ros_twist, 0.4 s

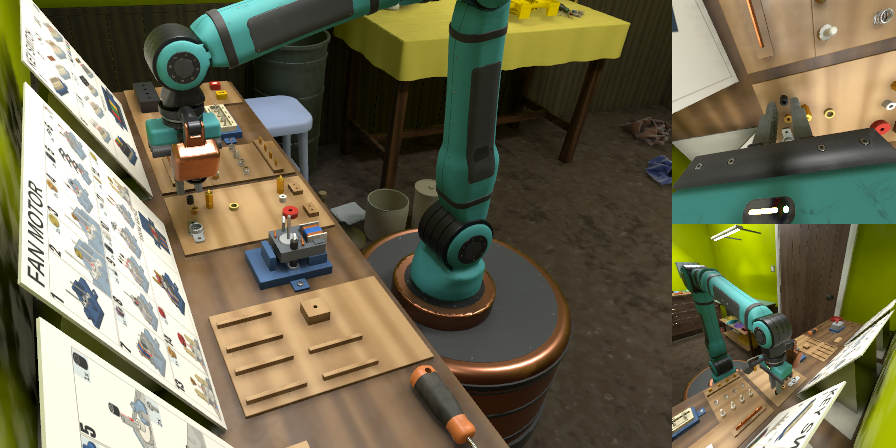R 667 -96 37, 0 0 -100, -98 18 0, 19. Camera 964 728 565, -49 -66 -57, -82 56 7

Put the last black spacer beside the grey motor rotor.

twist: {linear: {x: 0.000, y: 0.000, z: -0.030}, angular: {x: 0.00, y: 0.00, z: 0.00}}
gripper: {position: 0.019}
